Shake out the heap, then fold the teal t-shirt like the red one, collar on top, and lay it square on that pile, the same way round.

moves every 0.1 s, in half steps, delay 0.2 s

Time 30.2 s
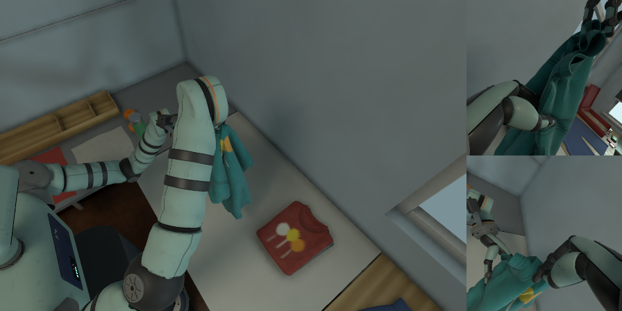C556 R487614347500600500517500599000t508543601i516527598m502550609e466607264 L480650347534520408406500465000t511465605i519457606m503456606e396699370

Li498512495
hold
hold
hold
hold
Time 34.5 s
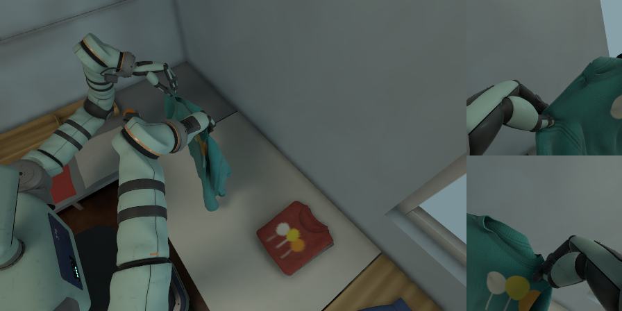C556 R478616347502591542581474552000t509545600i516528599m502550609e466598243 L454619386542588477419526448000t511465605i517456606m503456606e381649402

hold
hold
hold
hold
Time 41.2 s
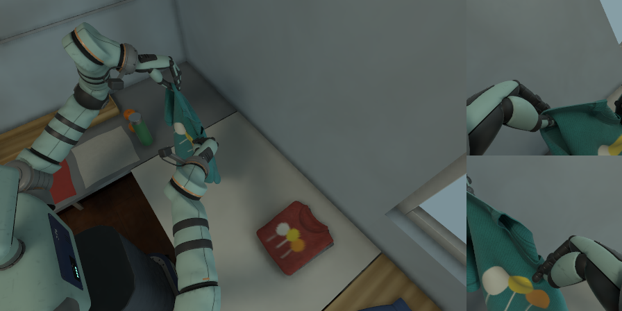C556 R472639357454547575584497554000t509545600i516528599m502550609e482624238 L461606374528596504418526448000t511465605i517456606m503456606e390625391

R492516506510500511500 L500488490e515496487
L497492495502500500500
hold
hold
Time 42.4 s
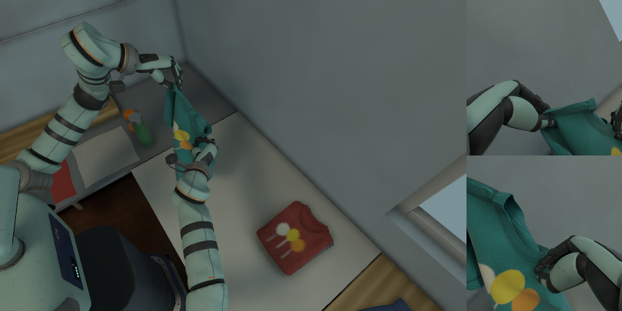C556 R471643359450538578584500554032t511519605i519561606m503567607e484630240 L462604373527596507419526448000t511465605i517456606m503456606e392623388

Rt501495500i499510499
Rt500501500i498507499
hold
Ri499502500
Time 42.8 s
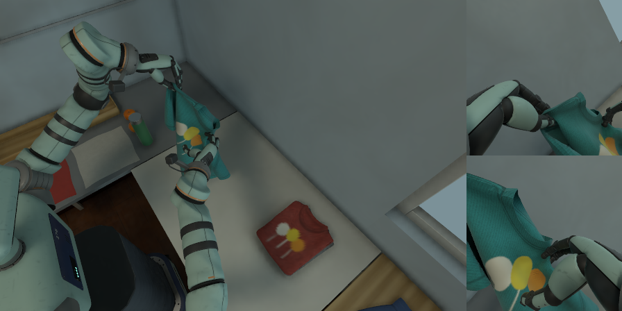C556 R471643359450538578584500554060t513503604i518577605m503576605e484630240 L462604373527596507419526448000t511465605i517456606m503456606e392623388

Ri499500500
Rm501499500
Ri500499500
Ri500499500m501498500
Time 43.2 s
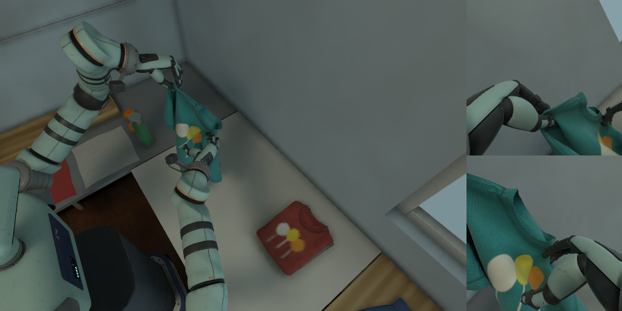C556 R471643359450538578584500554060t513504604i517577605m503576605e484630240 L462604373527596507419526448000t511465605i517456606m503456606e392623388

Ri500498501m500498501
R499498498502500500500i500498501
R505500487504500501500
R512504474505500503500i500499500
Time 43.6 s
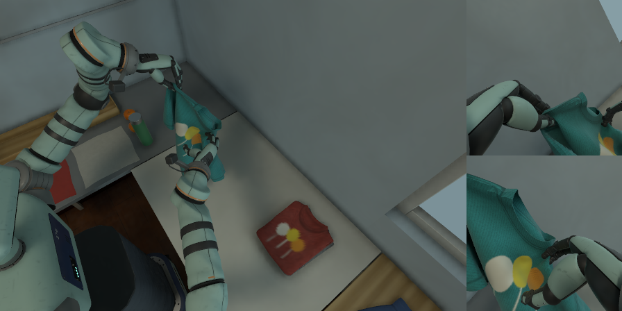C556 R471643359450537578584500554058t513504604i518575605m503574606e484630239 L462604373527596507419526448000t511465605i517456606m503456606e392623388

R516504467507500506500
R517504465509500506500
R516504467509500504500m500500499
R516504469507500504500
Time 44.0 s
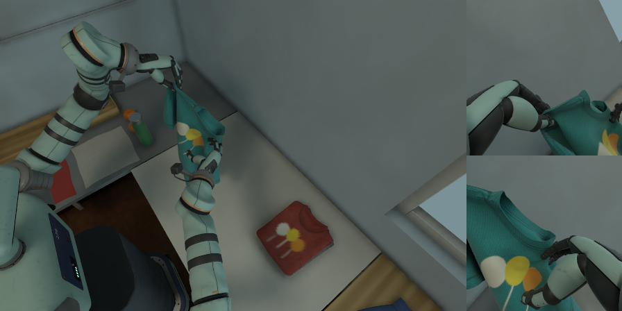C556 R474644353449531580584500554057t513504604i518573606m503574606e485635232 L462604373527596507419526448000t511465605i517456606m503456606e392623388

R516506469507500506500i499501500
R516504469507500506500
R509502480
R500498492502500500500
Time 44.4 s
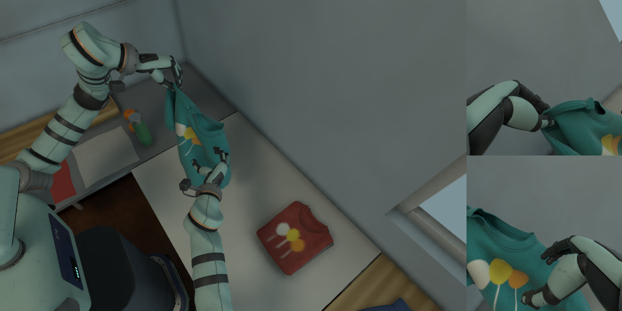C556 R479645346448525582584500554057t513504604i517574605m503574605e485639224 L462604373527596507419526448000t511465605i517456606m503456606e392623388

hold
hold
hold
hold
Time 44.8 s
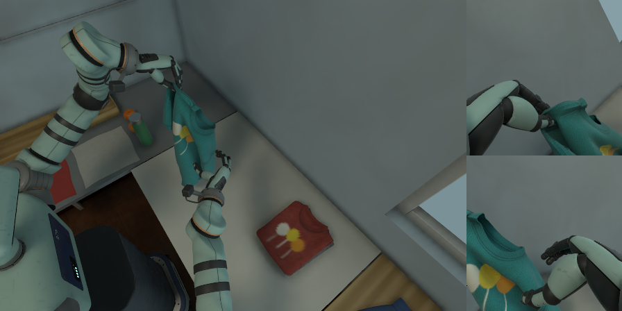C556 R479645345448524582584500554057t513504604i517574605m503574605e485640223 L462604373527596507419526448000t511465605i517456606m503456606e392623388

hold
R496496501
hold
hold
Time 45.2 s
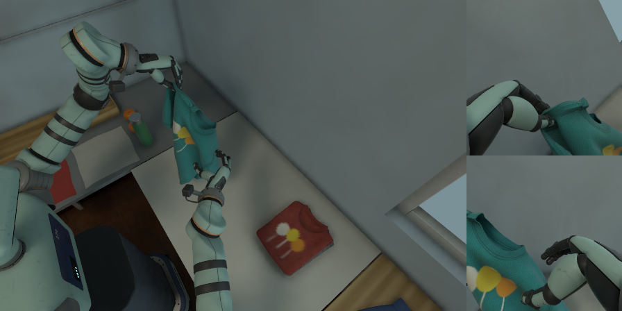C556 R479645345448524582584500554057t513504604i517574605m503574605e485640224 L462604373527596507419526448000t511465605i517456606m503456606e392623388

hold
hold
hold
hold
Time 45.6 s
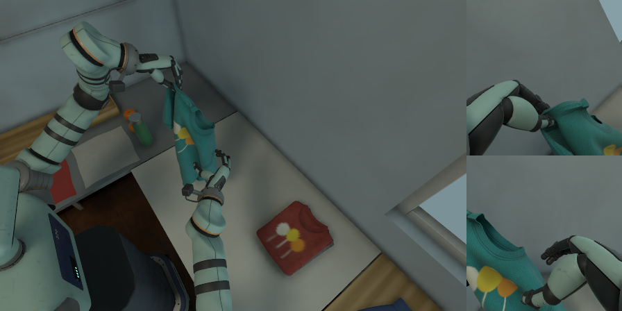C556 R479645346448524582584500554057t513504604i517574605m503574605e485640224 L462604373527596507419526448000t511465605i517456606m503456606e392623388

hold
hold
hold
hold
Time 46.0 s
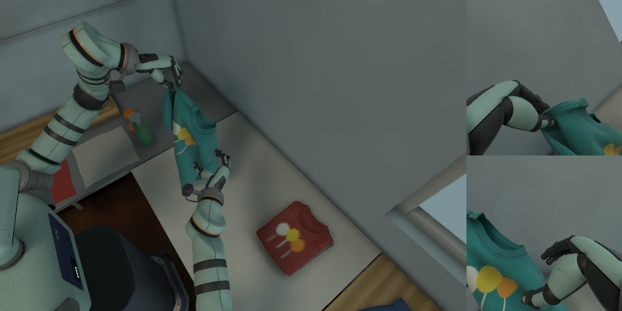C556 R479645346448524582584500554057t513504604i517574605m503574605e485640224 L462604373527596507419526448000t511465605i517456606m503456606e392623388

hold
hold
hold
hold
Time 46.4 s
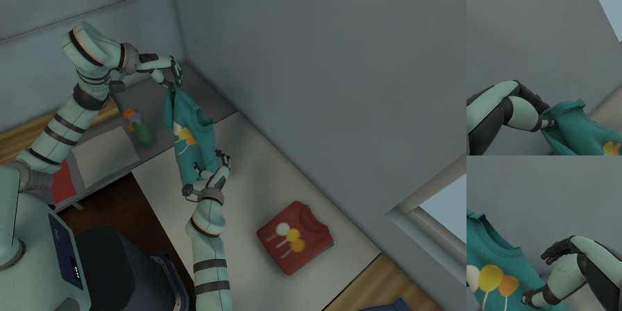C556 R479645346448524582584500554057t513504604i517574605m503574605e485640224 L462604373527596507419526448000t511465605i517456606m503456606e392623388

hold
hold
hold
hold
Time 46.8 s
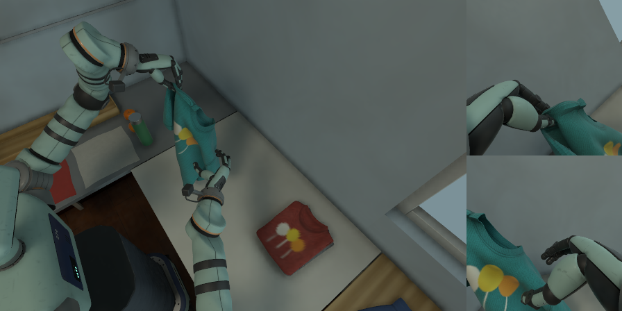C556 R479645346448524582584500554057t513504604i517574605m503574605e485640224 L462604373527596507419526448000t511465605i517456606m503456606e392623388

hold
hold
hold
hold
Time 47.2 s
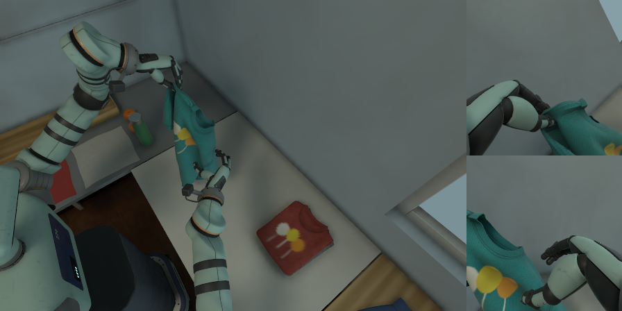C556 R479645346448524582584500554057t513504604i517574605m503574605e485640224 L462604373527596507419526448000t511465605i517456606m503456606e392623388

hold
hold
hold
hold
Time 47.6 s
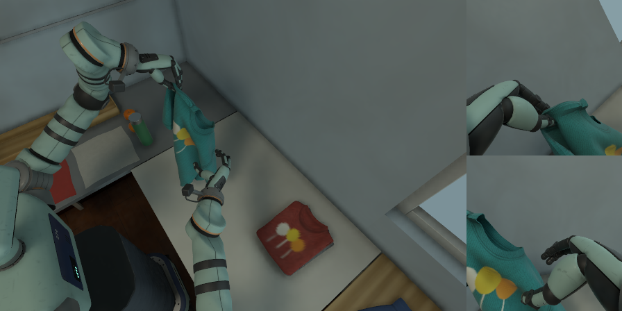C556 R479645346448524582584500554057t513504604i517574605m503574605e485640224 L462604373527596507419526448000t511465605i517456606m503456606e392623388

hold
hold
hold
hold
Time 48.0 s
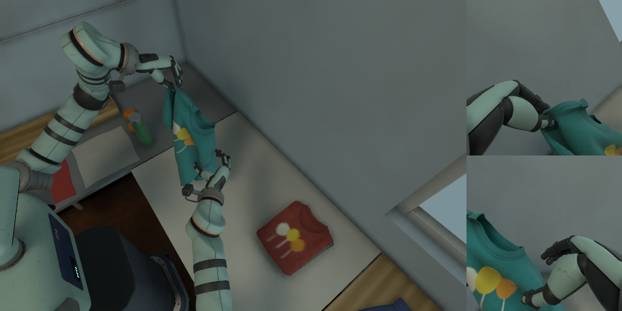C556 R479645346448524582584500554057t513504604i517574605m503574605e485640224 L462604373527596507419526448000t511465605i517456606m503456606e392623388

hold
hold
hold
hold
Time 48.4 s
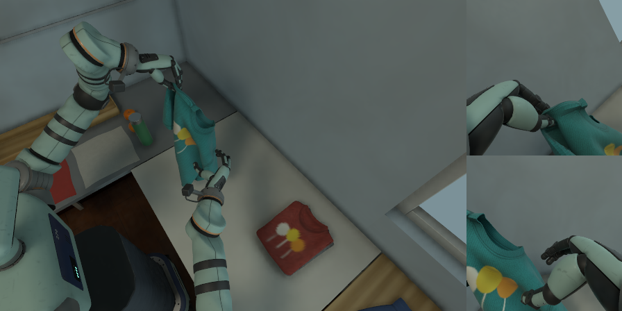C556 R479645346448524582584500554057t513504604i517574605m503574605e485640224 L462604373527596507419526448000t511465605i517456606m503456606e392623388

hold
hold
hold
hold
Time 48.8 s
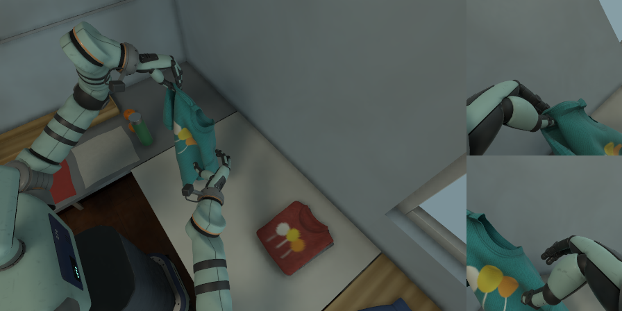C556 R479645346448524582584500554057t513504604i517574605m503574605e485640224 L462604373527596507419526448000t511465605i517456606m503456606e392623388

hold
hold
hold
R498502500500496500500 L498496500500510500500
R500508498502494500500 L498496500500522500500
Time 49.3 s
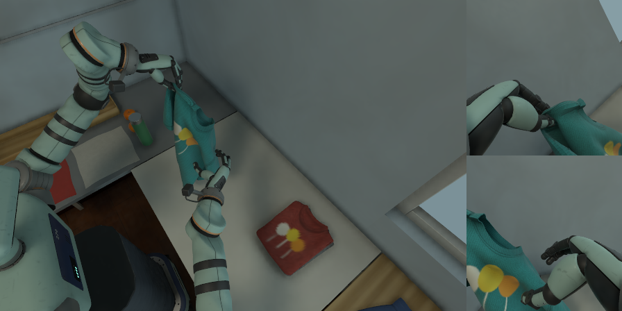C556 R479645346448524582584500554057t513504604i517574605m503574605e485640224 L462604373527596507419526448000t511465605i517456606m503456606e392623388

R500512498502494500500 L498498501500526500500
R500514498500494500500 L498498501500526500500
R499510498500494500500 L498498500500528500500
R499510498500492500500 L496496499500528500500
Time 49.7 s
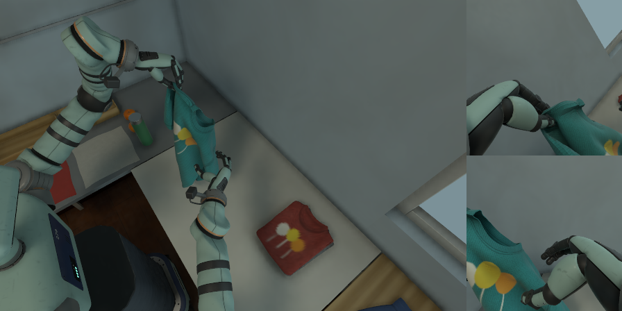C556 R479648345444523579582500558057t513504604i517574605m503574605e485639224 L462604373527596502410526464000t511465605i517456606m503456606e393627389

R500510498500492500500 L496498499500526500500e515520495
R500512498500494500500 L498498500500526500500
R498512500500494500500 L500498500500526500500
R498510500500494500500 L498496500500526500500
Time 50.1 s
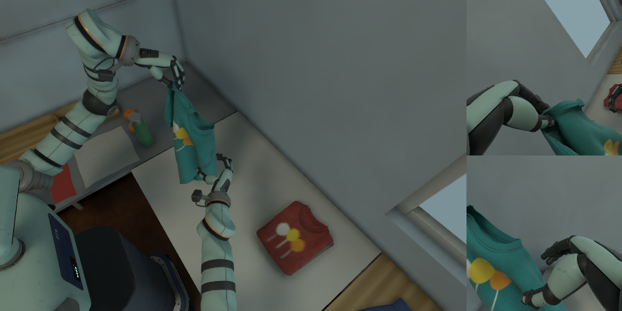C556 R480651345440523576578500562057t513504604i517574605m503574605e484636224 L462604373527596496405526483000t511465605i517456606m503456606e396631389

R499510498500494500500 L498496501500526500500
R499512498500494500500 L498496501500526500500
R500512498502492500500 L498498500500526500500
R500510498502492500500 L498498500500526500500
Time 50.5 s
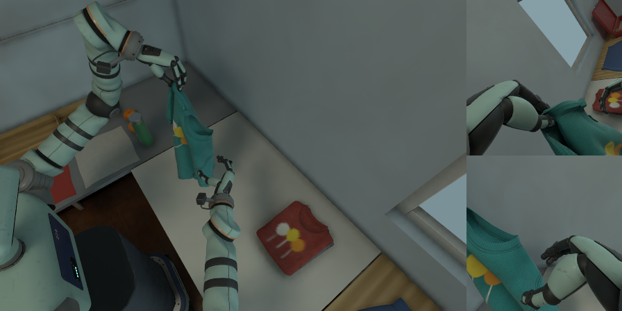C556 R480654345436523573575500566057t513504604i517574605m503574605e484632225 L463604373525596491403526503000t511465605i517456606m503456606e397632388

R499510498500494500500 L498496500500526500500
R499512498500494500500 L498496500500526500500
R499512498500494500500 L498496500500526500500
R499512498500494500500 L498496500500526498500
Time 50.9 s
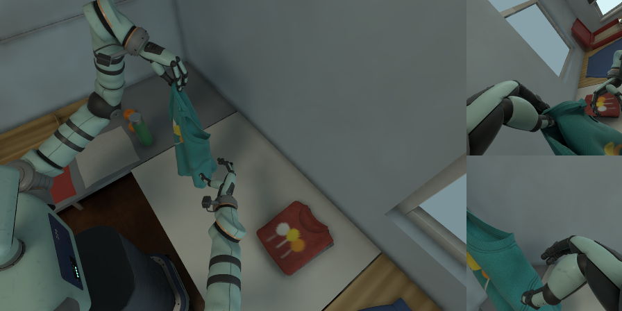C556 R481657344432522570572500570057t513504604i517574605m503574605e483629228 L463604373523596486406526522000t511465605i517456606m503456606e398632387

R500510498500492500500 L498496500500526498500e514496485
R500510498500492500500 L498498500500524500500
R500510498500494500500 L498498500500524500500
R499512498500494500500 L498498500500526500500
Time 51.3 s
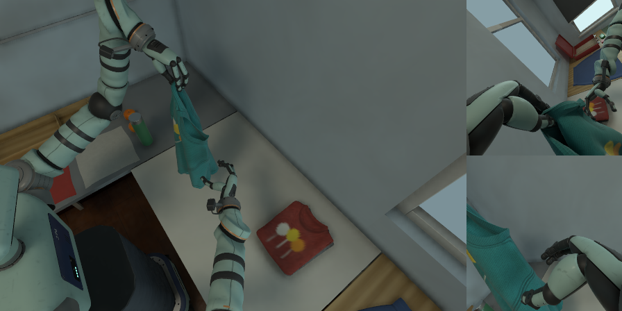C556 R481660344428521567568500573057t513504604i517574605m503574605e483628229 L463604373521596482412526539000t511465605i517456606m503456606e400631385

R500510498500494500500 L498496500500526500500
R500510498500494500500 L496496499500524500500
L496496499500514500500
R496500499
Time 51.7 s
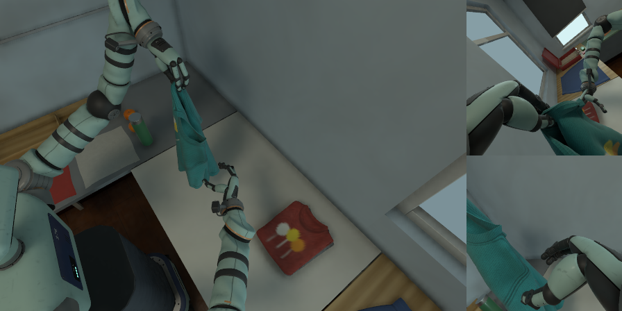C556 R482663344425521563564500576057t513504604i517574605m503574605e483628231 L463604373516596478421526555000t511465605i517456606m503456606e401628383

R496498499
hold
hold
L496498499
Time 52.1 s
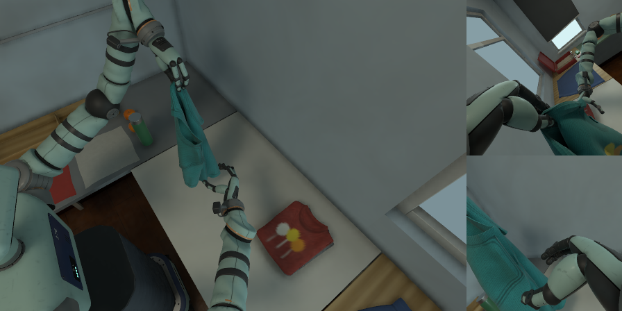C556 R482664344425521562564500577057t513504604i517574605m503574605e483629232 L463604373515596477423526558000t511465605i517456606m503456606e401626382

hold
L496498499500502500500
hold
hold
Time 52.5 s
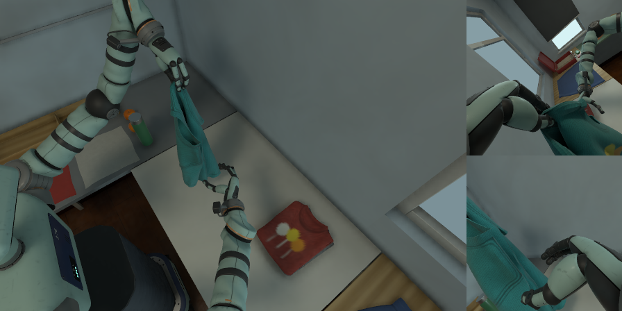C556 R482664344425521562564500577057t513504604i517574605m503574605e483629232 L463604374515596477423526559000t511465605i517456606m503456606e401626382

hold
hold
hold
hold
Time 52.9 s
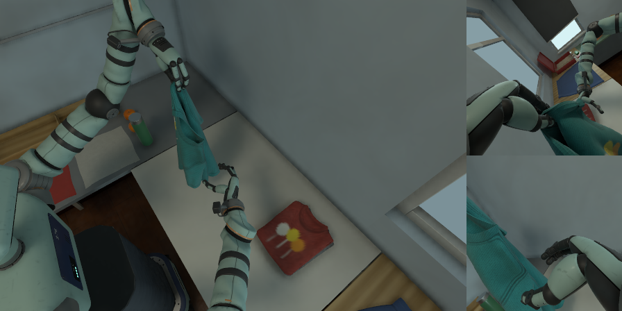C556 R482664344425521562564500577057t513504604i517574605m503574605e483629232 L463604374515596477424526559000t511465605i517456606m503456606e401626382

hold
hold
hold
hold
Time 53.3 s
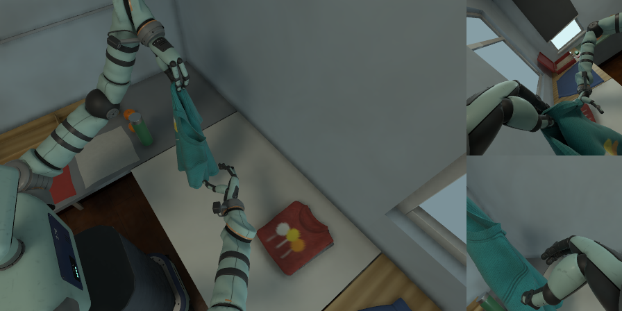C556 R482664344425521562564500577057t513504604i517574605m503574605e483629232 L463604374515596477423526559000t511465605i517456606m503456606e401626382

R497494514502490500500
R497492530502480500500
R497492536500476500500
R496490536498476500500
R494492534498478500500
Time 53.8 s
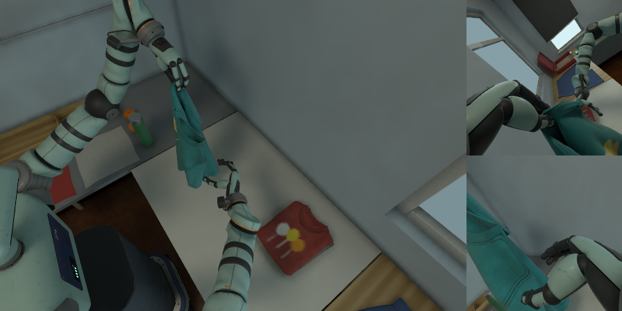C556 R481663349417520553554499584057t513504604i517574605m503574605e483628242 L463604373515596477423526559000t511465605i517456606m503456606e401626382

R491492531500478500500
R482494524500484500500
R474498521500490500500
R471498518502494500500
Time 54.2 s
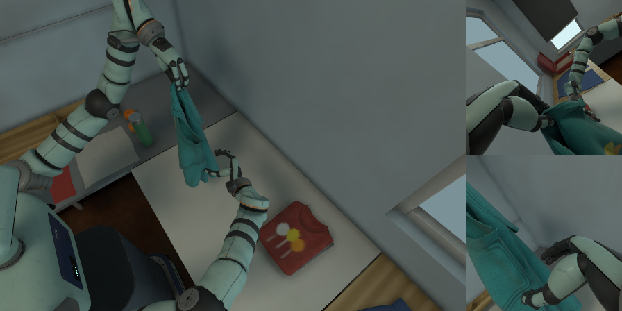C556 R479662355410521538539501592057t513504604i517574605m503574605e481629254 L463604374515596477423526559000t511465605i517456606m503456606e401626382

R468500515502494500500
R468502513500494500500 L497496497
R471502511500496500500
R482498506
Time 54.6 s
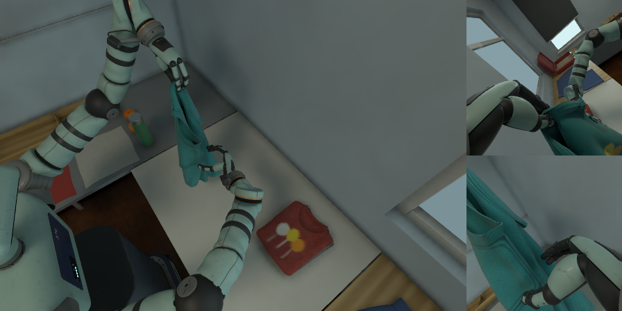C556 R473663359408521534534500594057t513504604i517574605m503574605e480630258 L463604374515596477423526559000t511465605i517456606m503456606e401626382

hold
R497496497
hold
hold
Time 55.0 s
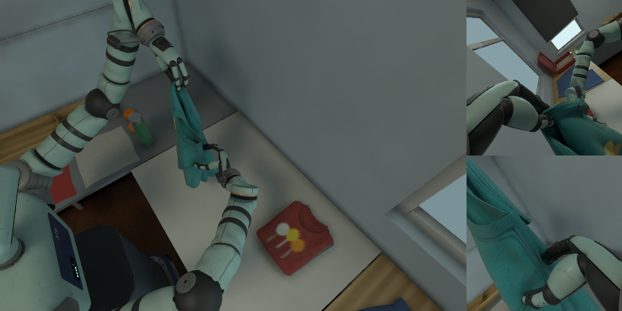C556 R471663360408521533534500594057t513504604i517574605m503574605e480630259 L463604374515596477424526559000t511465605i517456606m503456606e401626382

hold
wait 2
Rt500505500i501497500m500496500
Rt500506500i501496500m500495500
Rt500506500i500496500m500495500
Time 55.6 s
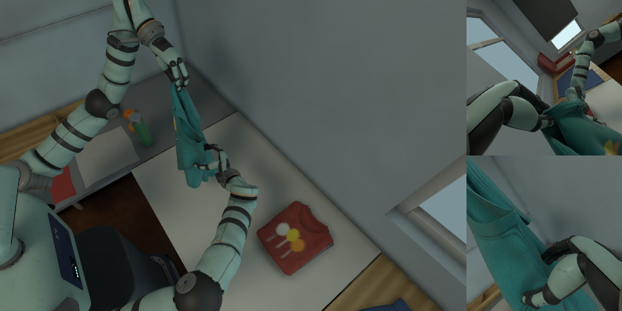C556 R471663360408520533534500594056t513505604i517574606m503573605e480630259 L463604374515596477423526559000t511465605i517456606m503456606e401626382

Rt500505500i500496500m500495500
Rt500505500i500495500m500495500
Ri500495500m500495500
Rt500504500i500495500m500495500
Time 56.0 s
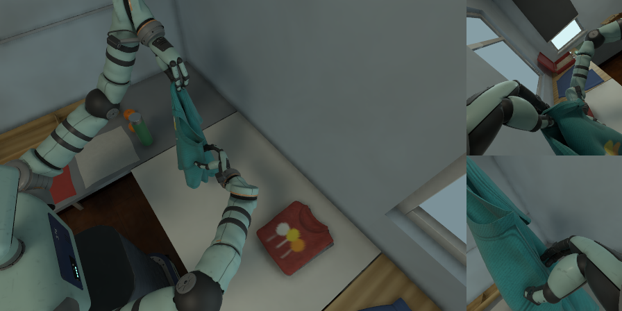C556 R471663360408520533534500594043t513512604i518568606m503567605e480630259 L463604374515596477424526559000t511465605i517456606m503456606e401626382

Rt500504500i500495500m500496500
Rt500504500i500495500m500496500
Rt500504500i500494500m500496500
Rt500504500i500494500m500496500
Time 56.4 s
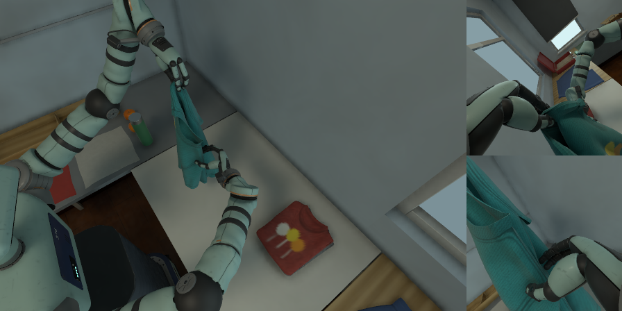C556 R471663360408520533534500594033t513516604i518562606m504561605e480630259 L463604374515596477424526559000t511465605i517456606m503456606e401626382

Rt500504500i500494500m500496500
Rt500504500i500494500m500496500
Rt500504500i500494500m500496500
Rt500504500i500494500m500496500
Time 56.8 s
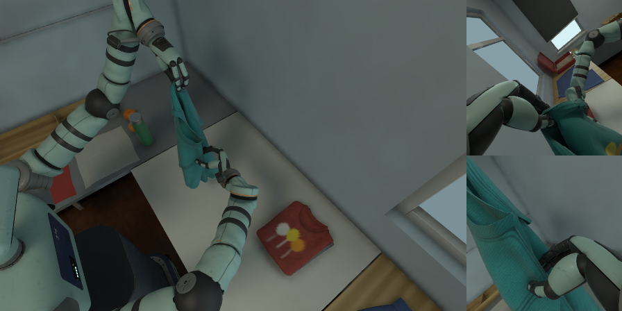C556 R471663360408520533534500594022t513521604i518555606m504556605e480630259 L463604374515596477424526559000t511465605i517456606m503456606e401626382

Rt499504500i500494500m500496500
Rt499504500i500494499m500496500
Rt500504500i500493499m500496500
Rt500504500i500494500m500495500
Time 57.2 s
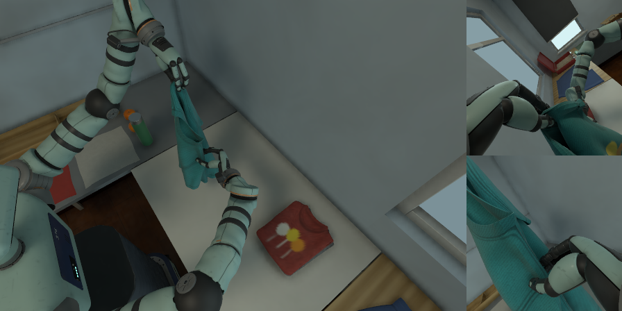C556 R471663360408520533534500594012t513525604i518548606m504551605e480630259 L463604374515596477424526559000t511465605i517456606m503456606e401626382

Rt500505500m500495500
Rt500505500i500495499m500495500
Rt500505500i500495498m500495500
Rt500506500m500495500
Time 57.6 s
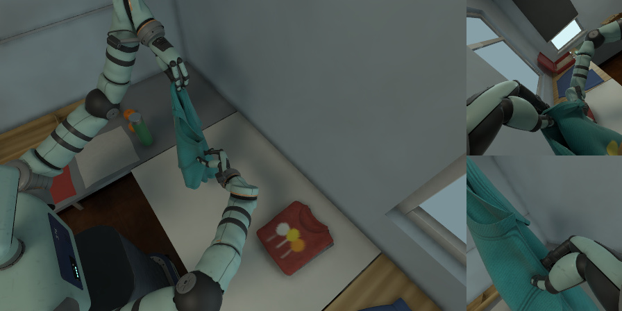C556 R471663360408520533534500594002t513529605i518543606m504546605e480630259 L463604374515596477424526559000t511465605i517456606m503456606e401626382

Rt500507500m500495500
Rt500503499m500494500
Rt501510497i499496499m500497499
Rt502517494i498491497m500495497
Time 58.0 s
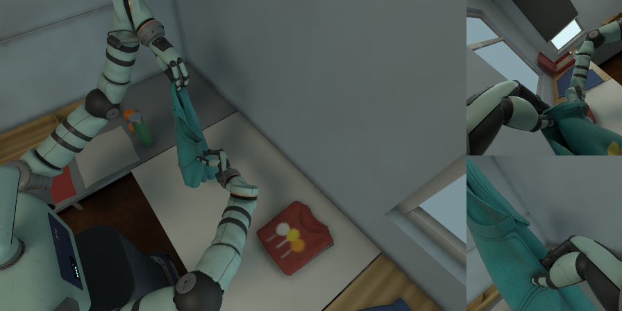C556 R471663360408520533534500594000t512530606i519542605m503542606e480630259 L463604374515596477424526559000t511465605i517456606m503456606e401626382

Rt502523492i498488495m501494496
Rt502522492
hold
hold
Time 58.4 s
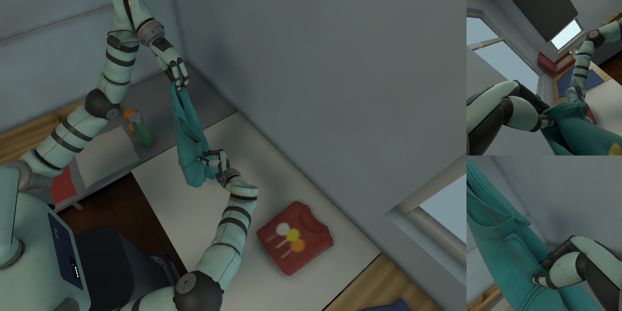C556 R471663360408520533534500594000t512531606i517542605m504541606e480630259 L463604374515596477424526559000t511465605i517456606m503456606e401626382

Ri499487494
hold
hold
R499496496
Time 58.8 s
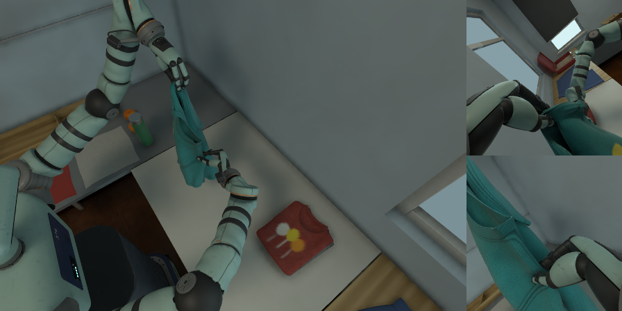C556 R471663360408520533534500594000t512531606i517542605m505541606e480630259 L463604374515596477424526559000t511465605i517456606m503456606e401626382

hold
hold
hold
hold
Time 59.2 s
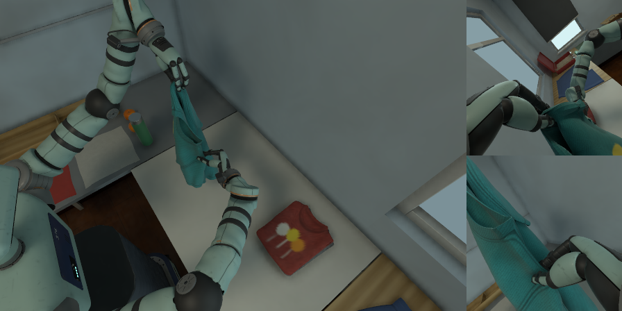C556 R471663360408520533534500594000t512532606i517542605m505541606e480630259 L463604374515596477424526559000t511465605i517456606m503456606e401626382

hold
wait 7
Re495496513
R496498499e489486522
Re482476531
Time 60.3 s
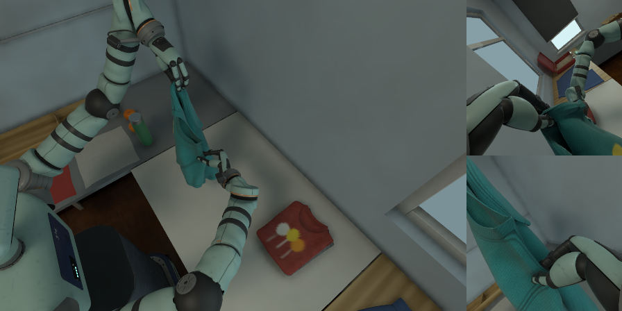C556 R471663360408520533534500594000t512532606i517542605m505541606e479629259 L463604374515596477423526559000t511465605i517456606m503456606e401626382

Re479474534
R499494498499500498500e477474529 L496498499500498500500
R502484490498510491500 L491496502500488500500
R504482482497522487500e500466459 L490502506498480500500
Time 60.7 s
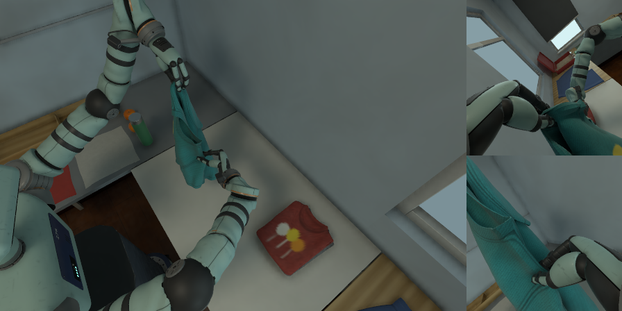C556 R471662360408521533534500594000t512532606i517542605m505541606e475622264 L463604374515596477423526558000t511465605i517456606m503456606e401626382

R506474477495526485500e503464445 L488500507498476500500
R506472477495526485500e501470451 L488502507498474501500
R505474479495526485500e496470456 L490502508498476501500
R505474481495526485500 L491502510498476501500
